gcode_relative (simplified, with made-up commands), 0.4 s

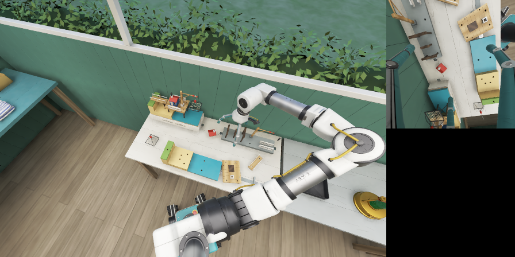R 413 -394 315, 6 -1 -100, -15 99 -2, 175, tips 0 -96 200, 83 48 200, -83 48 200. Base. Camera 54 -31 1104, 48 -15 -86, -31 -95 0

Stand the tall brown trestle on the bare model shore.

G91 G1 X-8.9 Y-60.3 Z4.1 A-1.0 B-2.0 C11.2 S174.9
